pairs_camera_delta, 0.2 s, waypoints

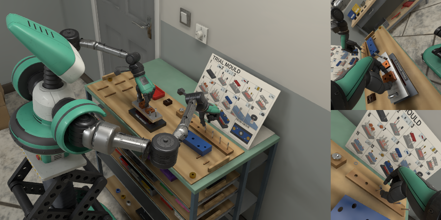R 189 56 1629, 1 79 62, 74 -42 53, 9, tips 15 30 124, 16 63 125, 6 44 75, -10 40 66, -21 39 60. L -105 -36 1728, -3 73 68, -61 -55 57, 15, tips 15 -25 125, 15 -66 125, 6 -45 63, -10 -42 56, -22 -42 51. Base. Camera 1121, 0 -79 -61

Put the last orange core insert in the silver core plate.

R: position x=+0 y=+0 z=+0 rotation rx=+0.0 ry=-0.3 rz=+0.1 grip=+1 thumb thumb_x=+0 thumb_y=+0 thumb_z=+1 index index_x=+0 index_y=+0 index_z=+0 middle middle_x=+0 middle_y=+0 middle_z=+0 ring ring_x=+0 ring_y=+0 ring_z=+0 little little_x=+0 little_y=+0 little_z=-1 | L: position x=+0 y=+1 z=-1 rotation rx=+0.0 ry=+0.0 rz=+0.1 grip=-15 thumb thumb_x=+1 thumb_y=-8 thumb_z=-2 index index_x=+1 index_y=+8 index_z=-2 middle middle_x=+0 middle_y=+0 middle_z=+0 ring ring_x=+0 ring_y=+0 ring_z=+0 little little_x=+1 little_y=+1 little_z=+1 | base forward=+0 left=+0 turn_left=+0.0
